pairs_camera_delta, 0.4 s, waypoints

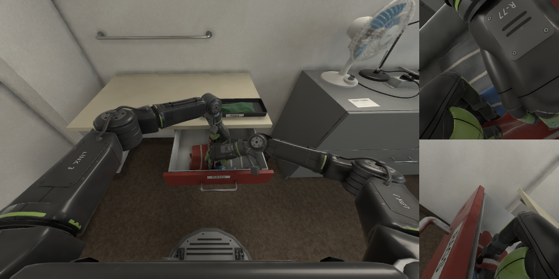R 1 113 604, -41 59 70, -91 -26 -32, 0, tips 15 31 123, 21 45 124, 8 47 125, -13 47 122, -28 49 110. L 21 27 663, -40 61 69, -91 -25 -32, 0, tips 14 -33 125, 22 -47 125, 2 -48 125, -13 -47 122, -28 -49 110. Base. Head 0 49. Camera 1246, 0 -66 -75

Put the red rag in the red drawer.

R: position x=-1 y=+0 z=+1 grip=-1 thumb thumb_x=+4 thumb_y=+27 thumb_z=-11 index index_x=-2 index_y=-13 index_z=-7 middle middle_x=-3 middle_y=-8 middle_z=-5 ring ring_x=+0 ring_y=+0 ring_z=-1 little little_x=+0 little_y=+0 little_z=+0 | L: position x=-1 y=-1 z=+0 rotation rx=+0.0 ry=+0.1 rz=+0.0 thumb thumb_x=+4 thumb_y=-34 thumb_z=-15 index index_x=-2 index_y=+17 index_z=-8 middle middle_x=+2 middle_y=+8 middle_z=-4 ring ring_x=+0 ring_y=+0 ring_z=+0 little little_x=+0 little_y=+0 little_z=+0 | base forward=+0 left=+0 turn_left=+0.0
